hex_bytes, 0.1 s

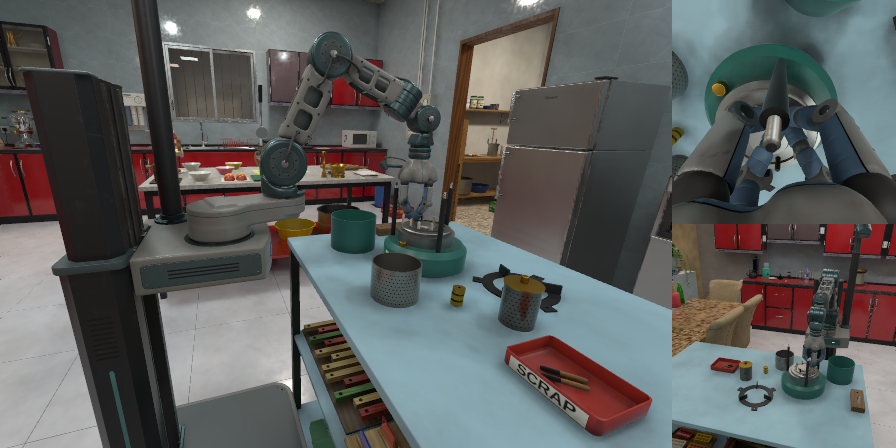R 230 235 888, 0 100 0, 86 0 51, 2, tips 0 -10 157, 11 0 156, 0 11 157, -10 0 157. Base. Camera 374, 1 29 96, 100 -2 0

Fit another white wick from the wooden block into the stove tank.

800800800800800800FFF80080080080C80080C800800800800800800800800800
